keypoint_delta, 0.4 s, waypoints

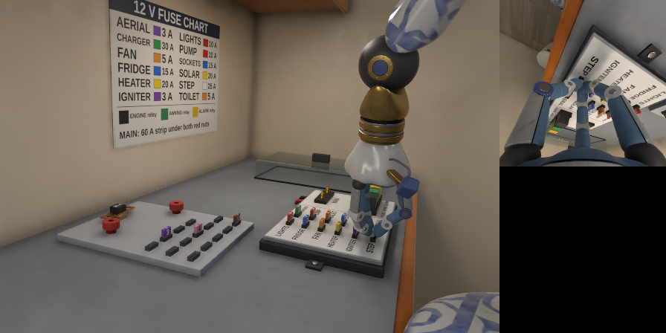R 200 207 547, 9 98 19, -91 0 41, 0, tips 0 -10 144, 1 4 144, -8 4 145. Base. Camera 254, 1 21 98, 100 -5 0

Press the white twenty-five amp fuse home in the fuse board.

R497496493543501480458501520t500531475i465476455m538479457 B500500500
